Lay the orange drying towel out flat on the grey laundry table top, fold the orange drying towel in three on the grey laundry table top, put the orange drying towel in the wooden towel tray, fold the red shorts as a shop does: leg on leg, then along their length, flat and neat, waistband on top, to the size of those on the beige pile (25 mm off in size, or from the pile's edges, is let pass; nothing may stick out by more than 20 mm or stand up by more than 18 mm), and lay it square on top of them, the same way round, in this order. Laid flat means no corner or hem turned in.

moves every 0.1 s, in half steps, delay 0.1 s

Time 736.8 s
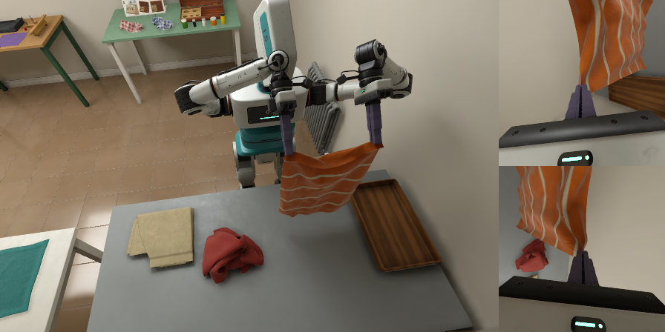C555 R524647361510564424508423436003e446629406 L591647369510564424491577563003e636652445

hold
hold
hold
hold
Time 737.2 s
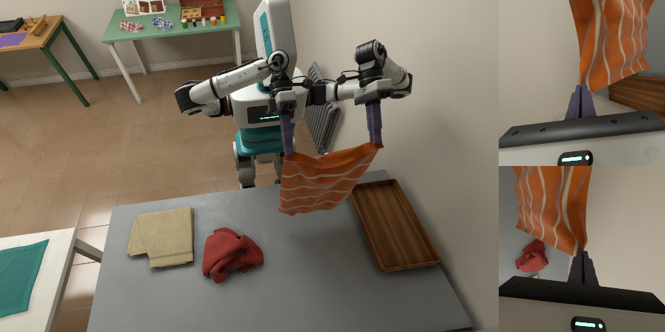C555 R524647361510564424508423436003e446629406 L591647369510564424491577563003e636652445

hold
hold
hold
hold
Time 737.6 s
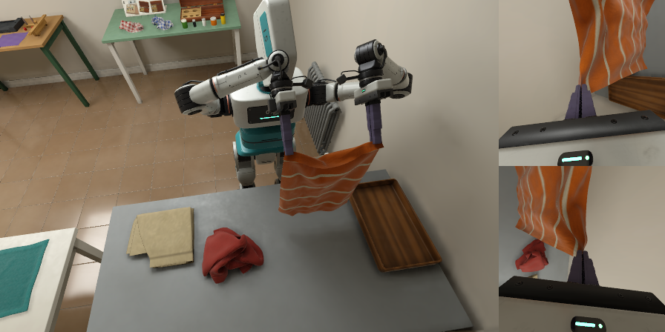C555 R524647361510564424508423436003e446629406 L591647369510564424491577563003e636652445

hold
hold
hold
hold
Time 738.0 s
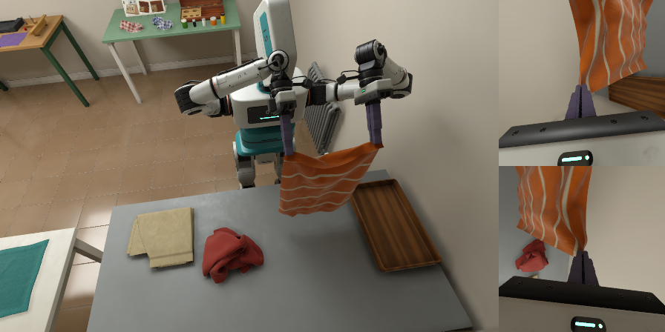C555 R524647361510564424508423436003e446629406 L591647369510564424491577563003e636652445

hold
hold
hold
hold
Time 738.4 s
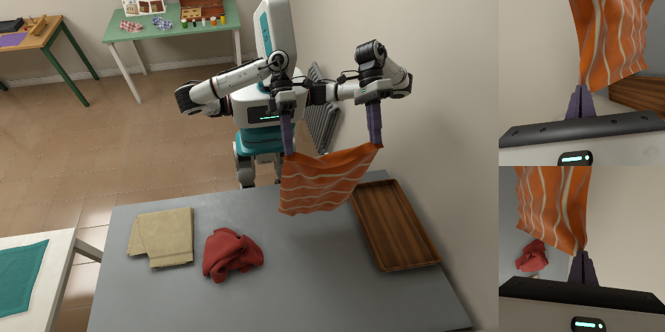C555 R524647361510564424508423436003e446629406 L591647369510564424491577563003e636652445

hold
R494504513509496492500 L496504513508504507500
R487510527520492483500 L489510528515506511500
R483512533523490480500 L485512533519506514500e501492511
R485512533523488480500 L487510534519506514500e503490518
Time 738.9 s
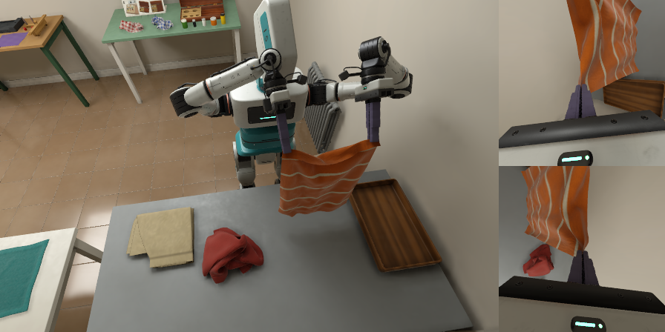C555 R521649365520571432504430429003e440633404 L589649374503571430488570571003e636652447

R487510534523488480500 L490510532518506516500e502494513
R487512534525490481500 L490512532520506517500e502498507
R486512531524490482500 L488512532521506515500e501496509
R485512533522490482500 L487512534519506514500e504494514
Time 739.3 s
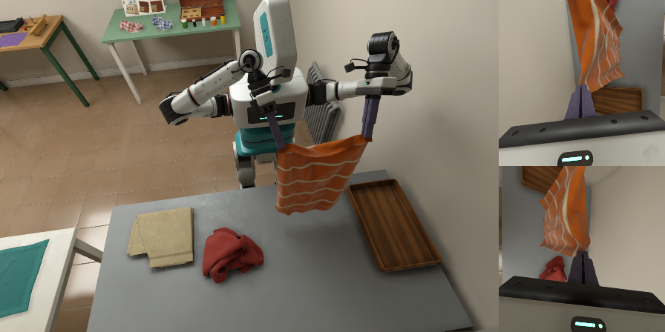C555 R518651372537577448501443418003e430639402 L586651381491580441484557581003e637651449

R484516543520490483500 L486514544517504514500e509502519
R483518553517492485500 L487518555514504515500
R484518558517492486500 L486518558514506515500
R484516558516492488500 L486518558515506513500
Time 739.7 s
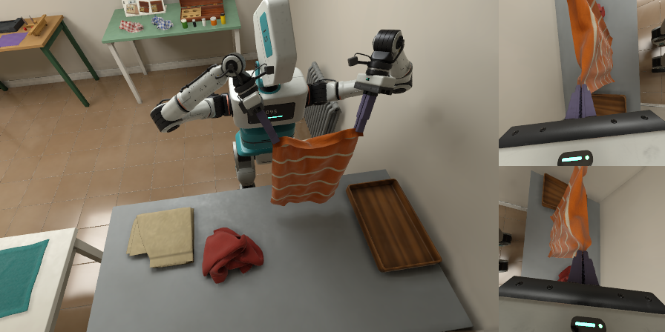C555 R515655383549578461501455411003e421646402 L583655392480585451482546587003e639653454

R485518556518492489500 L486518557515506513500
R485518556519492487500e460526508 L486518557515506513500
R484518558517492486500 L486518558514504515500
R483518560517492486500 L486518558514504515500
